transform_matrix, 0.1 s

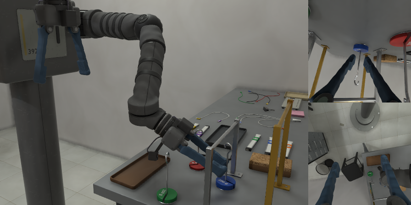R 384 -161 288, 0 0 -100, 0 100 0, 124. L 741 15 54, 83 18 -53, -21 98 1, 26. Camera 934 -611 398, -51 82 -26, 85 53 0
right matrix: -1.000 0.002 0.000 0.384 0.002 1.000 0.001 -0.161 0.000 0.001 -1.000 0.288; gripper: 0.124
left matrix: -0.518 -0.210 0.829 0.741 -0.106 0.978 0.181 0.015 -0.849 0.006 -0.529 0.054; gripper: 0.026

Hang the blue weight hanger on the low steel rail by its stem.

left matrix: -0.518 -0.206 0.830 0.752 -0.107 0.979 0.176 0.016 -0.849 0.003 -0.529 0.050
